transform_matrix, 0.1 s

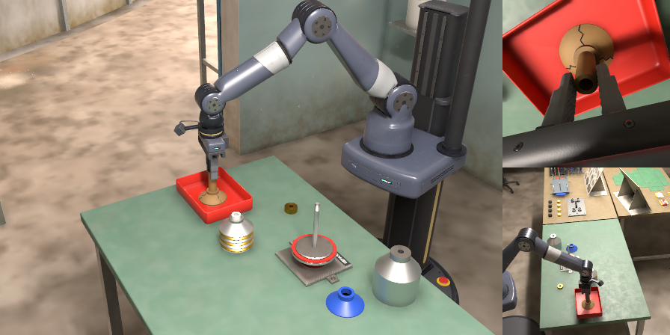R 567 -232 90, 1 0 -100, -42 -91 -1, 25. Camera 1508 890 990, -60 -61 -52, -72 70 0
matrix: 0.906 -0.423 0.010 0.567 -0.423 -0.906 0.003 -0.232 0.008 -0.007 -1.000 0.090; gripper: 0.025

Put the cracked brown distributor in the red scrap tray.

matrix: 0.906 -0.423 0.011 0.567 -0.423 -0.906 0.003 -0.232 0.008 -0.008 -1.000 0.090; gripper: 0.039
